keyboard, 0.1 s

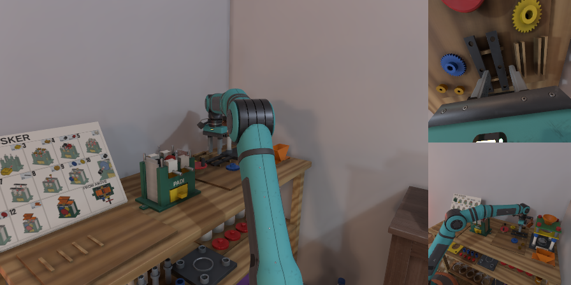R 6 397 1343, 0 100 0, -79 0 61, 42. Base. Camera 464, 0 26 97, 100 0 0

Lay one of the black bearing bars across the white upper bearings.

> f7
